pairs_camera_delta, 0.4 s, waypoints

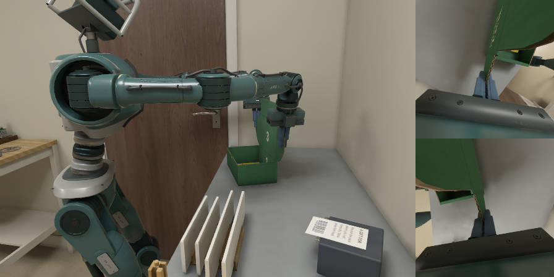R 254 17 936, 1 91 42, 99 -5 10, 2. L 221 -62 1228, 5 100 9, -99 6 -10, 2. Base. Camera 434, -4 -96 -26

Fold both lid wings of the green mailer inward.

R: position x=-19 y=-1 z=+2 rotation rx=+0.2 ry=+21.6 rz=+5.5 grip=-2 | L: position x=-18 y=+2 z=-6 rotation rx=-0.9 ry=-21.8 rz=-5.8 grip=-2
